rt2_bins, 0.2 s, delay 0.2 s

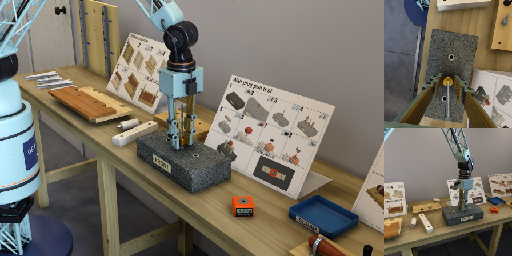R 751 -237 106, 0 0 -100, 74 68 0, 40. Base. Camera 877 -1684 766, -6 92 -39, 100 7 1

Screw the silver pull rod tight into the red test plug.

0 128 128 128 128 128 128 255 128 128 128
